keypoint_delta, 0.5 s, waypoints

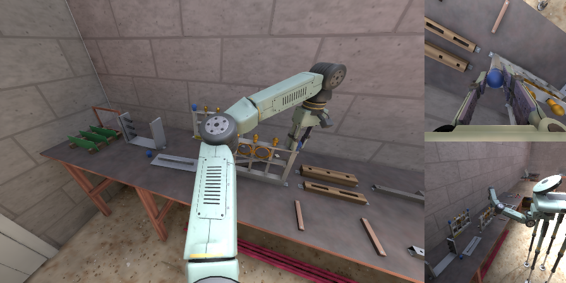R 333 322 452, 0 100 0, -99 0 -16, 31. Base. Head 4 35. Camera 558, 0 57 82, 100 0 0

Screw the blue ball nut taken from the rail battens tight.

R500500501463500476538500524 B500500500
